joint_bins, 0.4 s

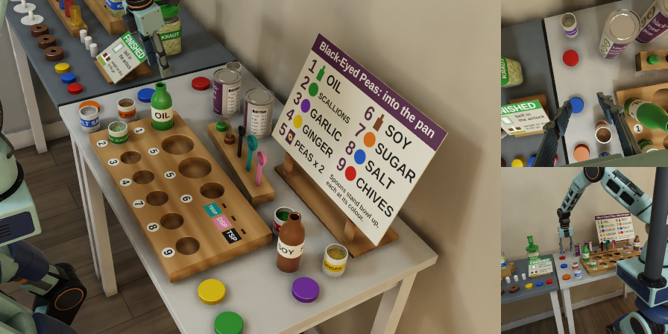R joints -56 41 -28 90 17 43 20, 525 332 125, 21 2 -98, 8 -100 0, 60. Torso joints 352. Base. Camera 21 -940 951, 41 64 -65, 86 -50 5

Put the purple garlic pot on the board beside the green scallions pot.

151 163 134 69 128 131 120 111 128 128 128 128
